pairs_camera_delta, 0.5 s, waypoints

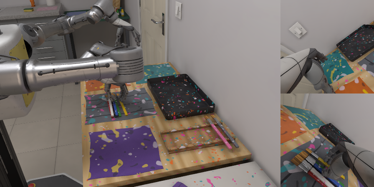R -114 23 1166, 4 87 49, 94 -19 27, 22, tips 15 32 134, 25 70 135, 7 70 135, -11 70 132. L -71 -266 1326, 4 87 49, -97 14 -18, 104, tips 9 10 133, 25 -112 135, 7 -113 135, -11 -113 131. Base. Camera 1427, -4 -87 -49

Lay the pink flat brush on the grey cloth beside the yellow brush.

R: position x=+5 y=-23 z=-23 rotation rx=+0.2 ry=+0.3 rz=+0.0 grip=+1 thumb thumb_x=+0 thumb_y=+0 thumb_z=+0 index index_x=+0 index_y=+1 index_z=+0 middle middle_x=+0 middle_y=+0 middle_z=+0 ring ring_x=+0 ring_y=+0 ring_z=+0 | L: position x=+0 y=+0 z=+0 rotation rx=+0.1 ry=+0.0 rz=+0.0 | base forward=+0 left=+0 turn_left=+0.0
